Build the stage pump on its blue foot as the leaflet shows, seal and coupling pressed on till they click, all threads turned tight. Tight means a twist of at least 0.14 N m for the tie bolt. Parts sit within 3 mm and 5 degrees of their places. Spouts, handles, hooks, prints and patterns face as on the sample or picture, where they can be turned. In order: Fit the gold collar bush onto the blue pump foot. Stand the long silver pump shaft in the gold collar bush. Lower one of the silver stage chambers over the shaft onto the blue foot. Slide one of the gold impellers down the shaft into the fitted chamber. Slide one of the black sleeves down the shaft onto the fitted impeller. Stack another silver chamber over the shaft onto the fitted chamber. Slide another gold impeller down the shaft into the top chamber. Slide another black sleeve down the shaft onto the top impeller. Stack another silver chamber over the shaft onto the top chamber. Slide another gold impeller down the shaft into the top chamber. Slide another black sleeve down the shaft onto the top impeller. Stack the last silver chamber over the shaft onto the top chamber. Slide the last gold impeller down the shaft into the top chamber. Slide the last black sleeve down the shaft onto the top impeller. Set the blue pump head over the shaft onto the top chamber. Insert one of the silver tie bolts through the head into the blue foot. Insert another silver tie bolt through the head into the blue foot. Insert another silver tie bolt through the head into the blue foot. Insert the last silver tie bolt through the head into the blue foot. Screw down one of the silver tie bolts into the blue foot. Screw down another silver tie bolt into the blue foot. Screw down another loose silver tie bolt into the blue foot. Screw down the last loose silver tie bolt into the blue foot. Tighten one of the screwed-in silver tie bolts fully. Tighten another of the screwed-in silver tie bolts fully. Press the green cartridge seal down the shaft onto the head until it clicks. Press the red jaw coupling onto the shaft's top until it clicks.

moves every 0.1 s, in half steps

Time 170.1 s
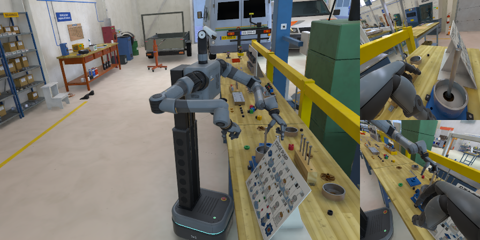C522 R554663575482590539591501542024t517526624i525567625m506567625r487540566e464612584 L631685613465589470436501577070t518512622i529395624m506456576r487460567e627635737

L512506505500496500500t499482502i498515501
L525514512500492500500t500482502i499515501
L544524521502484500500t500486500i499512500
L560534528502478502500t500487500i499513500
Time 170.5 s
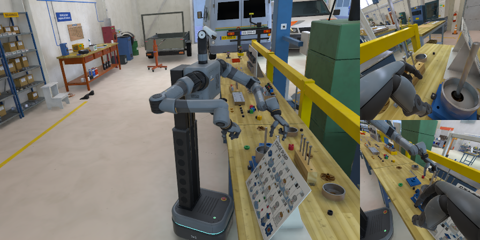C522 R554663575482590539591501542024t517526624i525567625m506567625r487540566e464612584 L638688616468589468430500571041t517492624i527413625m506456575r487460567e626637739

L573540533502474502500t500487500i499512500
L579542536502472502500t500488500i499512500
L581544538502472502500t500491500i499511500
L581544536502472502500t500496499i499508499m500500499
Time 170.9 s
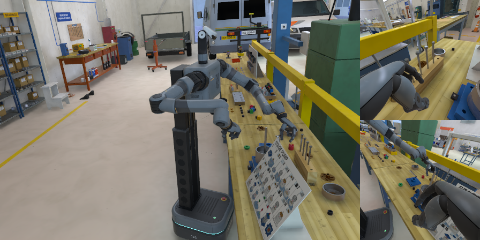C522 R554663575482590539591501542024t517526624i525567625m506567625r487540566e464612584 L655698624473589463417498555020t517479624i526428625m506456575r487460567e624641742

L579544536502470502500t500504500i500501500e492512499
L579542534502470502500t499500500i500501500
L581544536504472502500t500492499i499509498r500500499
L581544536504472502500t502475494i498524493m500500497r500500497
